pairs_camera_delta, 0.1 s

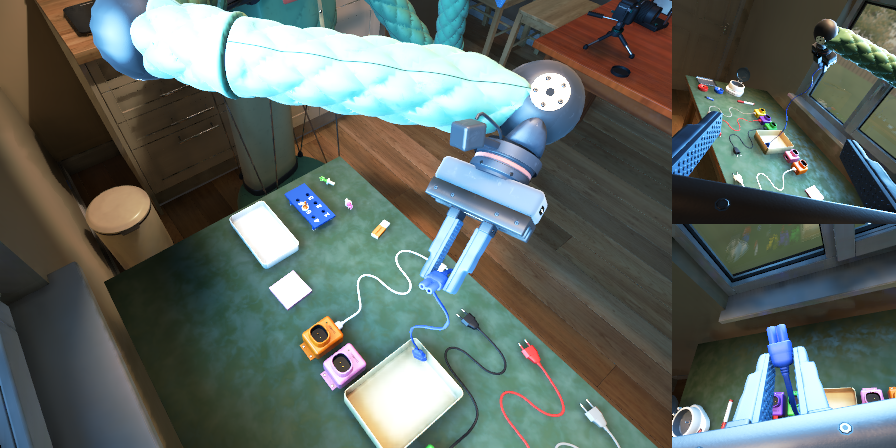R 116 57 449, -46 88 7, -73 -42 54, 19. L 303 -500 886, -2 84 -54, -97 -15 -20, 110. Camera 914, 1 -60 -80

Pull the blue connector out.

R: position x=-21 y=+41 z=+22 rotation rx=+2.6 ry=+1.4 rz=+0.2 grip=-10 | L: position x=+1 y=+0 z=+1 rotation rx=-0.1 ry=+0.0 rz=+0.1
